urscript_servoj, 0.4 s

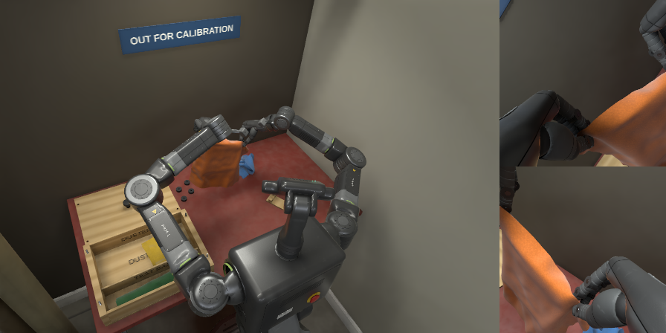R joints 92 51 -70 92 87 -63 34, 565 -187 1154, 2 37 -93, 97 23 11, 0, tips 14 39 125, 25 51 126, 7 53 126, -10 43 56, -22 41 51. L joints 109 14 -80 85 58 -84 49, 569 -13 1226, 29 15 -94, -92 31 -24, 0, tips 16 -41 125, 25 -51 126, 5 -48 126, -10 -43 56, -22 -42 51. Torso joints 323. Base. Camera -318 369 2026, 59 -41 -69, -49 -87 9
servoj([1.6046, 0.8951, -1.2217, 1.6095, 1.5177, -1.0982, 0.5945]) # right
rq_move(255) # right
set_thumb([0.014, 0.039, 0.125]) # right
set_index([0.025, 0.051, 0.126]) # right
set_middle([0.007, 0.053, 0.126]) # right
set_ring([-0.010, 0.043, 0.056]) # right
set_little([-0.022, 0.041, 0.051]) # right
servoj([1.9066, 0.2396, -1.4008, 1.4795, 1.0187, -1.4657, 0.8570]) # left
rq_move(255) # left
set_thumb([0.016, -0.041, 0.125]) # left
set_index([0.025, -0.051, 0.126]) # left
set_middle([0.005, -0.048, 0.126]) # left
set_ring([-0.010, -0.043, 0.056]) # left
set_little([-0.022, -0.042, 0.051]) # left
set_torso([0.323])
set_base([0.000, 0.000, 0.0000])

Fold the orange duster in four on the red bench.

servoj([1.5189, 0.9524, -1.1703, 1.6496, 1.6271, -1.0150, 0.6347]) # right
set_thumb([0.016, 0.058, 0.119]) # right
set_index([0.021, 0.042, 0.122]) # right
set_middle([0.006, 0.045, 0.122]) # right
set_little([-0.021, 0.041, 0.051]) # right
servoj([1.9403, 0.2197, -1.3755, 1.5112, 1.0050, -1.5019, 0.9135]) # left
set_thumb([0.016, -0.059, 0.119]) # left
set_index([0.021, -0.043, 0.123]) # left
set_middle([0.005, -0.040, 0.121]) # left
set_ring([-0.011, -0.043, 0.056]) # left
set_little([-0.021, -0.042, 0.051]) # left
